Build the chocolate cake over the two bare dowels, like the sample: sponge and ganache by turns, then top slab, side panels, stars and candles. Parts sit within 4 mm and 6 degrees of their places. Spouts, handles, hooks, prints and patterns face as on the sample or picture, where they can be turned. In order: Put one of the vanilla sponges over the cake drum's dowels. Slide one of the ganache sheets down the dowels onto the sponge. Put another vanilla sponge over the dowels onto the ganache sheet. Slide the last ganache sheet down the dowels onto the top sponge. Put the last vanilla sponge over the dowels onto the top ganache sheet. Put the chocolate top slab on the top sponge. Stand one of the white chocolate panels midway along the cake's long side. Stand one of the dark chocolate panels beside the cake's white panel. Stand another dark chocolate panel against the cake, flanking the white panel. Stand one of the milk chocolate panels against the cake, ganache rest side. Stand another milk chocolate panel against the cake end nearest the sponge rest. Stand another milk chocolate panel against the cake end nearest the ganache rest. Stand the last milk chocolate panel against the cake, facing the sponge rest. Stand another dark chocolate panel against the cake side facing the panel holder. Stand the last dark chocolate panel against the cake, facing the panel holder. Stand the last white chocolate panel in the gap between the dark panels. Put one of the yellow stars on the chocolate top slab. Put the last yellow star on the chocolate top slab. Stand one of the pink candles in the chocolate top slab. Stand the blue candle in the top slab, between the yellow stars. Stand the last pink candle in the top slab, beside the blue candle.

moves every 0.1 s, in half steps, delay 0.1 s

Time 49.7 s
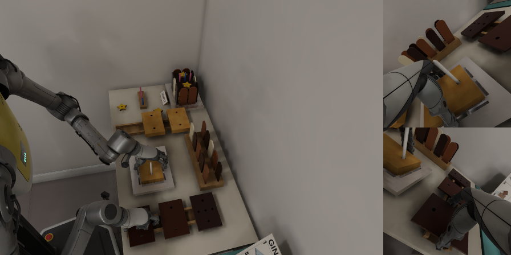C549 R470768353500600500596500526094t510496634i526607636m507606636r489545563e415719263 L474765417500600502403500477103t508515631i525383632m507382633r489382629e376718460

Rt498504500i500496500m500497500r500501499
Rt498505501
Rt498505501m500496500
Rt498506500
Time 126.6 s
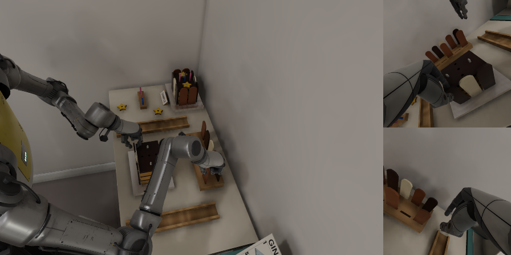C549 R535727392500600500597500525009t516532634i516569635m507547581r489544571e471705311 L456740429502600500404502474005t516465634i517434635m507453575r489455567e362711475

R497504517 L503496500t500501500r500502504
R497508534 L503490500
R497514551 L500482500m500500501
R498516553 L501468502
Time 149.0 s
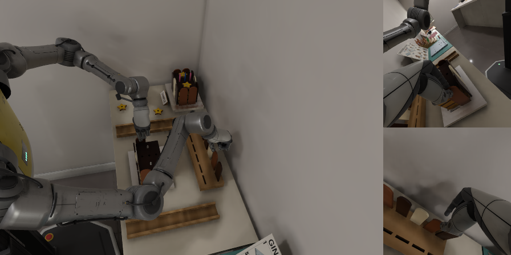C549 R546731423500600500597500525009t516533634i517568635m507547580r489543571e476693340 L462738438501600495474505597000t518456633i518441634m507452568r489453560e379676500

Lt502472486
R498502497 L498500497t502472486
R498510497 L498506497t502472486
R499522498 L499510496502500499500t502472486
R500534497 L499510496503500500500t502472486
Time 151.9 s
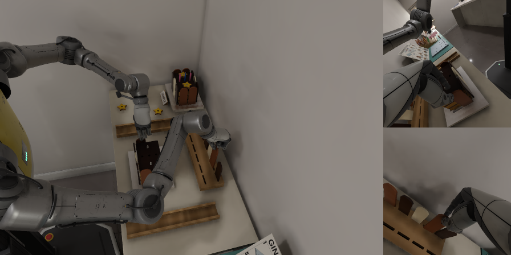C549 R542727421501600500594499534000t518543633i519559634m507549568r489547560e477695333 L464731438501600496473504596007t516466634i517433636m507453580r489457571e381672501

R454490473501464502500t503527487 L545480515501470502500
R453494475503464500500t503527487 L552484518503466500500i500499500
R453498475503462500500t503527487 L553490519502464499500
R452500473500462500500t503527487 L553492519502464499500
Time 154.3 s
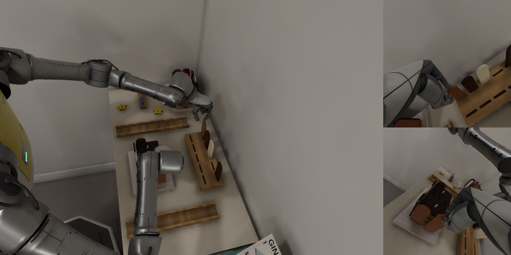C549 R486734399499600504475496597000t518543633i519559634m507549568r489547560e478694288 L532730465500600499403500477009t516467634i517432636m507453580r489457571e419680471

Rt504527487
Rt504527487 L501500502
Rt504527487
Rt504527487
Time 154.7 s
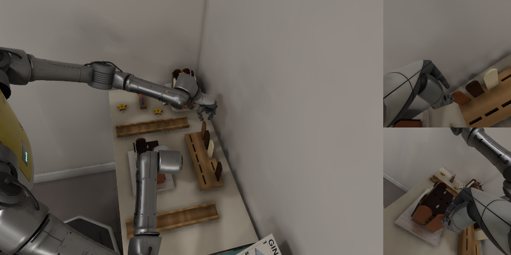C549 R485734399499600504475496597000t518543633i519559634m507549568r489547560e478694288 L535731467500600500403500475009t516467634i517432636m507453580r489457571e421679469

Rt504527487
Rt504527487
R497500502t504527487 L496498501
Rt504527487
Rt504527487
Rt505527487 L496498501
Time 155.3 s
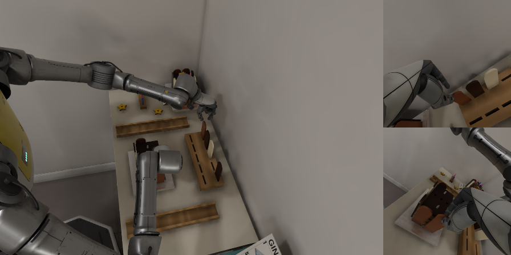C549 R485734399499600504475496597000t518543633i519559634m507549568r489547560e478694288 L535731467500600500403500475009t516467634i517432636m507453580r489457571e421679469

Rt505527487
Rt505527487
Rt505527487
Rt505527487
Rt505527487
Rt505527487
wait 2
R495500503
R495504506500502500500
R494506509499504498500
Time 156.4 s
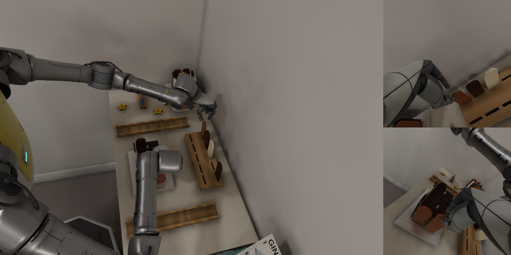C549 R485734399499600504475496597000t518543633i519559634m507549568r489547560e478694289 L535731467500600500403500475009t516467634i517432636m507453580r489457571e421679470

R495504506499504498500
R495506503
R497508502
R497508500
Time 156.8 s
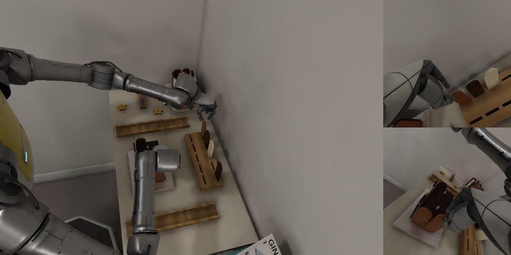C549 R484736401499600503478497597000t518543633i519559634m507549568r489547560e477696290 L534731467500600500403500475009t516467634i517432636m507453580r489457571e421679470

R497508500
hold
R497500500
hold
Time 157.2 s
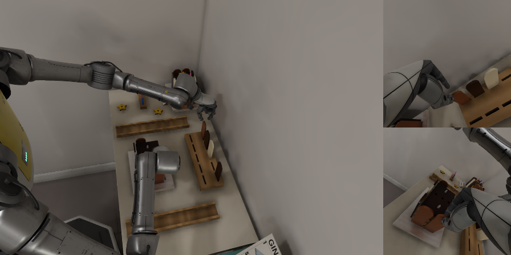C549 R484738401499600503477497597000t518543633i519559634m507549568r489547560e476696290 L535731467500600500403500475009t516467634i517432636m507453580r489457571e421679470

hold
R497504500 L497506500
R497508500499500498500 L497516500
R497510500 L497528500
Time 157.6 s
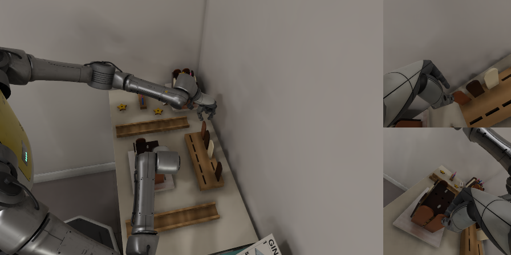C549 R484738401499600503477497597000t518543633i519559634m507549568r489547560e476697290 L535732467500600500403500475009t516467634i517432636m507453580r489457571e421680469

R498510501497502500500t504521491i503479490 L497534500t500499500i500502500
Rt501507497i501493497 L497532500i500501500
Rt500499500i499500500 L497522500500500500500t501491498i501509498m500500499r500500499
Ri499500500 L497510500t500499500i500502500m500500501r500500501
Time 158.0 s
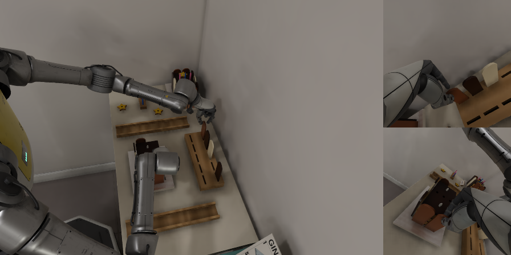C549 R485740401500600502478498598000t517543633i519560634m507549568r489547560e476697290 L535739467500600500403500475007t516466634i517433636m507453580r489457571e421682466

Ri500501500 Lt500499500i500501500
Rt500500499 Lt500491498i501509497m500500499r500500499
Rt500499500i500501500 Lt500501500i500500501m500500499r499500500
Rt500499500 Lt500499501i500502501m500501500r499500500
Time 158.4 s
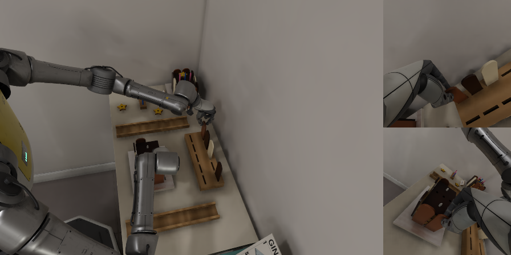C549 R485740401500600502478498598000t517541632i518562634m507549568r489547560e476697290 L535740467500600500403500475000t517460633i518440634m507453580r489457571e421682466

R497498500i500501499 Lt500497499i501502499
Lt502480494i504519492m500500497r501500497
Lt504469486i506529485m500500496
Rt499494501i498506502m499498513r500497511 Lt504469485i505529484r501500497
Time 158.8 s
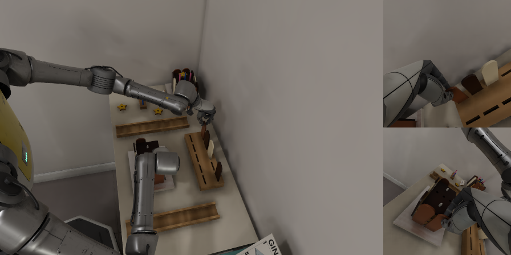C549 R485740401500600502478498598000t517540633i518562633m507549568r489547560e476697290 L535740467500600500403500475000t517458633i520442634m507453578r489457570e421683466

Rt499497501 Lt503470486i504530484m500500497r500500497
Rt500503499i499499500m500500508r500498508 Lt503470485m500500497r500500497
Rt500498501i500500501m500501503r500500503 Lt503470485i506529484m500500497r500500497
Rt500502500i500497499m500501500 Lt503470485m500500497r500499497
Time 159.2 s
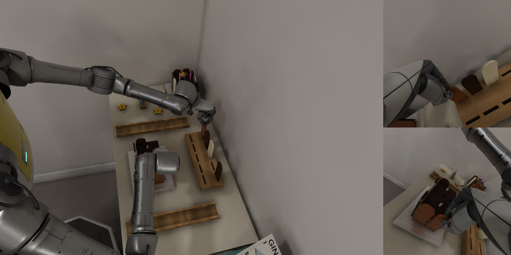C549 R485740401500600502478498598001t517539633i517566635m507547579r489543570e476697290 L535740467500600500403500475000t517458633i518442634m507453574r490457566e421683466

Rt499495502i499501501m500500501 Lt503470485m500500497r500499497
Lt503470485m500500497r500499497
Lt503470485m500500497
Rt500499500 Lt503470485m500499497r500499498
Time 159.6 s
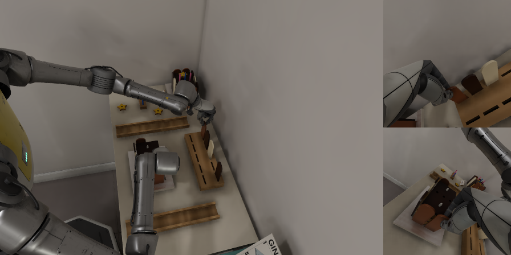C549 R485740401500600502478498598006t516535635i517566636m507547580r489544571e476697290 L535740467500600500403500475000t517458633i518442634m507453571r489455562e421683466

L497496500t503470485
R497498502 L497486500t503470485m500499498r499498499
R496494505 L497470500t503470485m500499499
R496484505 L494452499t503470485
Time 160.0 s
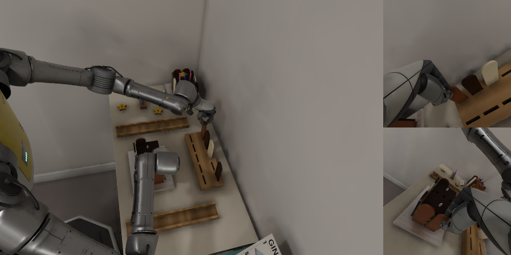C549 R485740401500600502478498598006t516534635i517566636m507547580r489544571e476697291 L535739467500600500403500475000t517458633i518442634m507452568r489454560e421682467

R497470502 L492440499500502500500t503470485
R503456500500502500500 L482446495500510500500t503470485e496476530
R510448500500506500500i500501500 L473462492500518500500t503470485
R522456504500518500500t500498500i500502500 L460476489498528501500t503470485
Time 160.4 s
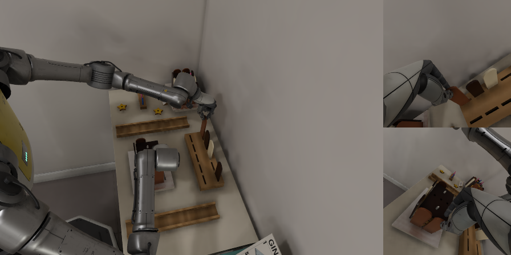C549 R485733402500600502479498598006t516534635i517567636m507547580r489544571e478694291 L533728466501600500402501480000t517458633i518442634m507451568r489453560e418678474

R535468505500530500500 L452482487498534501500t503470485
R543480506500534500500 L446488486497538500500t503470485
R548488505500536500500 L445492485497538500500t503470485
R551494506500538500500 L445496485497538500500t503470485
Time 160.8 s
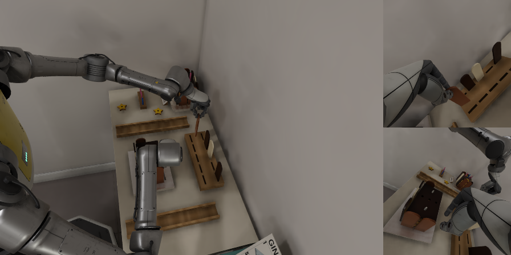C549 R493727403500600502500498600009t516533635i517568636m507547580r489544571e478695293 L523725464501600500400501504000t517458633i518442634m507451568r489453560e409678483

R551496506499538498500 L448498485497538500500t503470485
R552498505499538498500 L446500486498538501500t503470485
R551498506499538498500 L446500486498538501500t503470485
R551500506499538498500 L447500484497538500500t503470485
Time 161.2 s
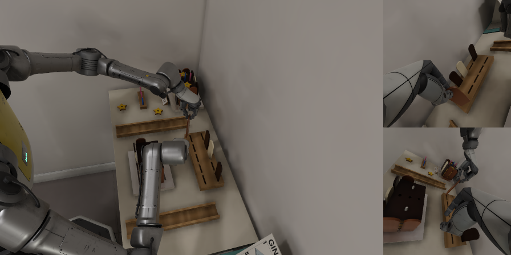C549 R505727404500600501528499596009t516533635i517568636m507547580r489544571e477697297 L512725461501600499405501531000t517458633i518442634m507451568r489453560e401676490

R553500506499540498500 L446500482497538500500t503470485
R552502505499538498500 L447502481498536501500t503470485
R551502506500538500500 L450504481498536501500t503470485
R552502505502538499500 L449506480497538500500t503470485
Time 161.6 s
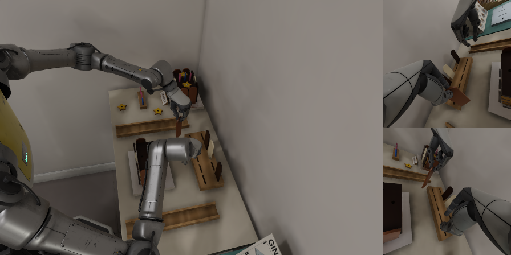C549 R516727406500600501554500584009t516533635i517568636m507547580r489544571e476699303 L502725457502600498417502555000t517458633i518442634m507451568r489453560e395674494

R552502505500538497500 L449506477497538500500t503470485
R551504503499538498500 L449508477500538500500t503470485
R549504504499538498500 L453510475500538500500t503470485
R552504505499538498500 L453514475498538501500t503470485
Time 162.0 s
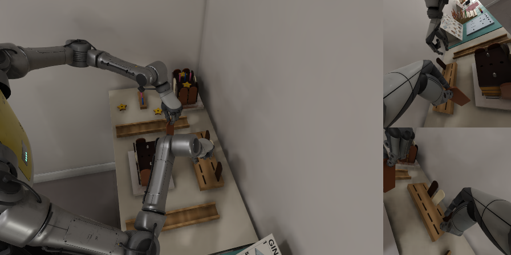C549 R528728407499600501575500566009t516533635i517568636m507547580r489544571e476700311 L491727453502600498435503576000t517458633i518442634m507451568r489453560e391673497

R551504503499538498500 L456514475498538501500t503470485
R551504503499538498500 L456516475497538500500t503470485
R551506503499538498500 L454516473497536500500t503470485e502500499
R547506501499536498500 L457516474498532501500t503470485
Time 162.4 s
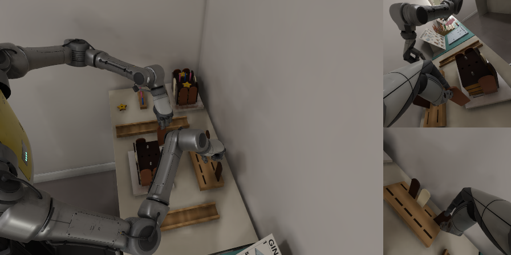C549 R539729408499600501590500543009t516533635i517568636m507547580r489544571e476699321 L482730448502600496458504591000t517458633i518442634m507451568r489453560e389674497

R543504502499532498500 L462512478500526500500t503470485
R536504499499520498500 L467510481500518500500t503470485
R527502500 L474508484500510500500t503470485
R514502500 L485504489t503470485
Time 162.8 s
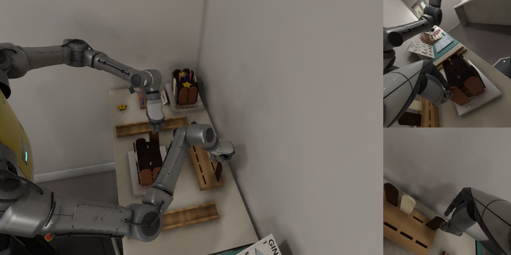C549 R548731409499600500597501525009t516533635i517568636m507547580r489544571e477696328 L475733444502600496474505596000t517458633i518442634m507451568r489453560e388675497

R503498498 L494500495t502470485
R498498497 Lt502470485
Lt502470485
Lt502470485
